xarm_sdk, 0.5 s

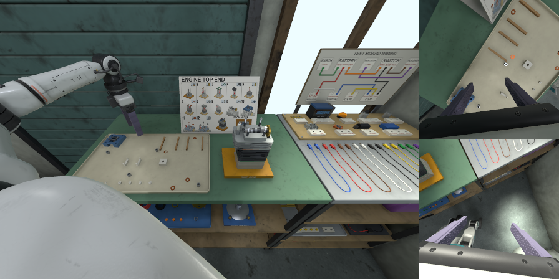R 405 -302 299, 0 0 -100, 0 -100 0, 128. L 369 607 125, 0 0 -100, -22 -97 0, 92. Base. Head 34 42. Camera 139 47 506, 62 42 -67, 56 -83 0
right.set_servo_cartesian([404.6, -302.4, 298.6, -179.9, 0.0, -0.1])
right.set_gripper_position(850)
left.set_servo_cartesian([369.4, 606.9, 124.6, 179.9, 0.0, -12.9])
left.set_gripper_position(609)
base.move(0.0, 0.0, 0.0)
head.move(34.0, 41.9)

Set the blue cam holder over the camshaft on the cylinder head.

right.set_servo_cartesian([404.8, -302.3, 298.6, -179.9, 0.0, -0.1])
left.set_servo_cartesian([337.2, 685.5, 98.6, 180.1, 0.2, 9.4])
base.move(0.1, 0.1, 0.0)
